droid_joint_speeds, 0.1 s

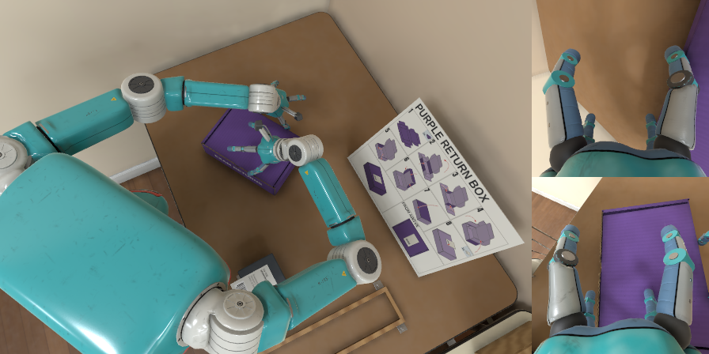R joints 50 41 -49 101 -87 63 -76, 432 -47 128, -8 72 -69, 61 -51 -61, 126, tips 0 -72 124, 72 0 123, 0 68 125, -71 0 124. L joints 81 4 -72 48 -131 67 -70, 626 -37 96, 53 -1 -85, -62 -69 -38, 126, tips 0 76 121, 71 0 123, 0 -71 123, -71 0 123. Torso joints 414. Base. Camera 122 -297 1018, 28 18 -94, 53 -85 -1

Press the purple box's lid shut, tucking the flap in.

[0.01, 0.00, 0.00, 0.01, 0.00, 0.00, 0.01, 0.00, 0.000, 0.000, 0.000, 0.000, 0.000, 0.000, 0.000, 0.010, -0.006, 0.000, 0.000, 0.000, 0.00, 0.02, 0.00, 0.03, 0.00, 0.01, 0.01, 0.00, 0.000, 0.000, 0.000, 0.000, 0.000, 0.000, 0.000, 0.000, 0.000, 0.000, 0.000, 0.000, 0.000, 0.000, 0.000, 0.00]
